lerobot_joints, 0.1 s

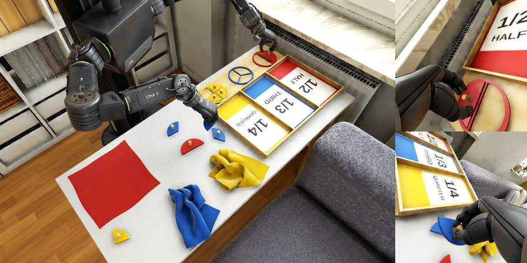R joints 109 48 -112 117 65 -56 61, 520 -131 100, 0 -1 -100, 95 31 0, 3, tips 13 32 105, 20 47 105, 4 48 105, -9 36 47, -18 35 43. L joints 110 61 -122 101 58 -71 88, 560 381 60, -2 2 -100, -77 -64 0, 28, tips 13 -19 104, 20 -60 105, 5 -60 105, -8 -34 56, -18 -33 50. Torso joints 511. Base. Camera 834 -699 926, -31 49 -81, 87 48 -5
{"right_j1.pos": 109.4, "right_j2.pos": 48.0, "right_j3.pos": -112.2, "right_j4.pos": 117.1, "right_j5.pos": 65.4, "right_j6.pos": -55.7, "right_j7.pos": 61.1, "right_grip.pos": 4, "right_thumb_x.pos": 12.8, "right_thumb_y.pos": 32.0, "right_thumb_z.pos": 104.6, "right_index_x.pos": 20.1, "right_index_y.pos": 47.2, "right_index_z.pos": 104.5, "right_middle_x.pos": 4.4, "right_middle_y.pos": 48.4, "right_middle_z.pos": 105.0, "right_ring_x.pos": -8.7, "right_ring_y.pos": 35.7, "right_ring_z.pos": 47.0, "right_little_x.pos": -18.3, "right_little_y.pos": 35.1, "right_little_z.pos": 42.6, "left_j1.pos": 109.6, "left_j2.pos": 61.2, "left_j3.pos": -121.6, "left_j4.pos": 100.9, "left_j5.pos": 58.0, "left_j6.pos": -70.6, "left_j7.pos": 87.6, "left_grip.pos": 35, "left_thumb_x.pos": 12.8, "left_thumb_y.pos": -19.1, "left_thumb_z.pos": 104.4, "left_index_x.pos": 20.1, "left_index_y.pos": -59.6, "left_index_z.pos": 105.3, "left_middle_x.pos": 5.4, "left_middle_y.pos": -60.1, "left_middle_z.pos": 105.3, "left_ring_x.pos": -8.0, "left_ring_y.pos": -33.8, "left_ring_z.pos": 55.8, "left_little_x.pos": -17.5, "left_little_y.pos": -33.1, "left_little_z.pos": 49.8, "t1.pos": 511.4, "forward.pos": 0.0, "left.pos": 0.0, "turn_left.pos": 0.0}

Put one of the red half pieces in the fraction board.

{"right_j1.pos": 108.3, "right_j2.pos": 38.8, "right_j3.pos": -111.1, "right_j4.pos": 116.3, "right_j5.pos": 63.4, "right_j6.pos": -56.2, "right_j7.pos": 67.3, "right_grip.pos": 0, "right_thumb_x.pos": 13.2, "right_thumb_y.pos": 43.9, "right_thumb_z.pos": 100.7, "right_index_x.pos": 18.8, "right_index_y.pos": 43.2, "right_index_z.pos": 102.8, "right_middle_x.pos": 4.4, "right_middle_y.pos": 40.8, "right_middle_z.pos": 101.3, "right_ring_x.pos": -9.0, "right_ring_y.pos": 35.1, "right_ring_z.pos": 46.8, "right_little_x.pos": -18.0, "right_little_y.pos": 35.1, "right_little_z.pos": 42.5, "left_j1.pos": 109.6, "left_j2.pos": 61.3, "left_j3.pos": -121.6, "left_j4.pos": 100.9, "left_j5.pos": 58.0, "left_j6.pos": -70.6, "left_j7.pos": 87.6, "left_grip.pos": 35, "left_thumb_x.pos": 13.0, "left_thumb_y.pos": -19.2, "left_thumb_z.pos": 104.4, "left_index_x.pos": 20.6, "left_index_y.pos": -59.8, "left_index_z.pos": 105.3, "left_middle_x.pos": 5.4, "left_middle_y.pos": -60.2, "left_middle_z.pos": 105.2, "left_ring_x.pos": -8.0, "left_ring_y.pos": -33.9, "left_ring_z.pos": 55.8, "left_little_x.pos": -17.4, "left_little_y.pos": -33.1, "left_little_z.pos": 49.9, "t1.pos": 511.4, "forward.pos": 0.0, "left.pos": 0.1, "turn_left.pos": 0.0}
